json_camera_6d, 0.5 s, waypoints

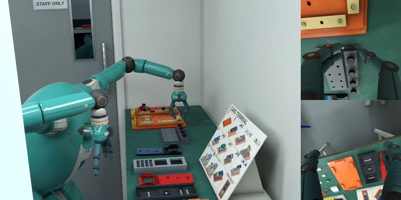R -171 223 1346, 4 96 26, 17 -27 95, 126, tips 0 -75 146, 12 74 147, -12 74 147. L 166 89 2166, 3 97 26, 100 -2 -6, 33, tips 0 26 146, 12 -25 147, -12 -25 147. Base. Camera 720, -4 -97 -25
{"right": {"position": [-0.171, 0.223, 1.346], "rotation": [-0.985, -0.011, 0.175, 0.171, -0.267, 0.948], "gripper": 0.126, "thumb": [0.000, -0.075, 0.146], "index": [0.012, 0.074, 0.147], "middle": [-0.012, 0.074, 0.147]}, "left": {"position": [0.166, 0.089, 2.166], "rotation": [0.055, -0.261, 0.964, 0.998, -0.016, -0.061], "gripper": 0.033, "thumb": [0.000, 0.026, 0.146], "index": [0.012, -0.025, 0.147], "middle": [-0.012, -0.025, 0.147]}, "base": [0.000, 0.000, 0.000]}

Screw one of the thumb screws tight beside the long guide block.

{"right": {"position": [-0.170, 0.222, 1.345], "rotation": [-0.984, -0.010, 0.176, 0.172, -0.255, 0.952], "gripper": 0.126, "thumb": [0.000, -0.075, 0.146], "index": [0.012, 0.074, 0.147], "middle": [-0.012, 0.074, 0.147]}, "left": {"position": [0.165, 0.113, 2.122], "rotation": [0.105, -0.256, 0.961, 0.994, -0.011, -0.111], "gripper": 0.032, "thumb": [0.000, 0.026, 0.146], "index": [0.012, -0.025, 0.147], "middle": [-0.012, -0.025, 0.147]}, "base": [0.000, 0.000, 0.000]}
